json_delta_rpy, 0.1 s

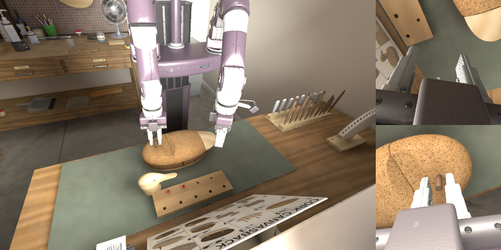R 379 -249 135, 14 -4 -99, -27 -96 0, 23. L 512 -44 210, 0 1 -100, -84 54 0, 59. Base. Camera 869 -335 644, -69 32 -65, 39 92 4

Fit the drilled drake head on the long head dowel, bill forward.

{"right": {"position": {"x": 2.7, "y": -1.4, "z": 8.5}, "rotation": {"roll": 0.0, "pitch": 0.0, "yaw": -1.0}, "grip": 0.67}}
